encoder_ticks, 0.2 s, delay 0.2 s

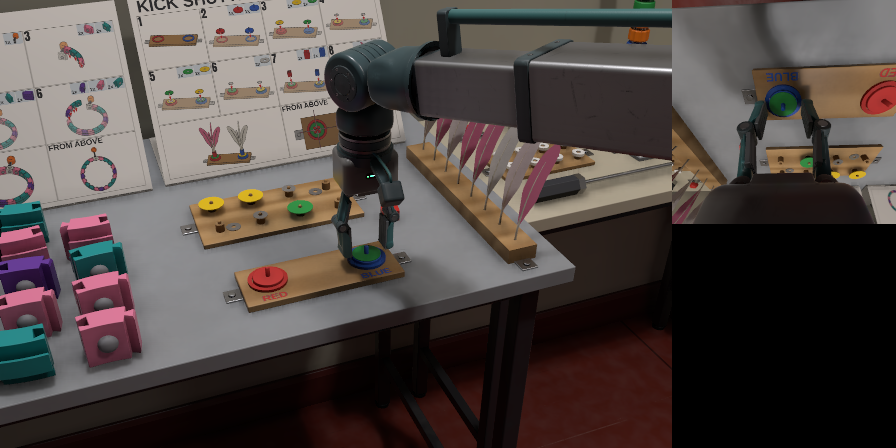R joints -26 79 154 109 0 -79 26, 691 309 40, 0 0 -100, 0 100 0, 45. Torso joints 691. Base. Camera -84 603 585, 81 -26 -53, -33 -94 -3
1755,2951,154,109,2048,1146,2340,45,691,0,0,2048

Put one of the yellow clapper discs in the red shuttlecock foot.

1739,2986,190,146,2048,1111,2355,48,691,0,0,2048
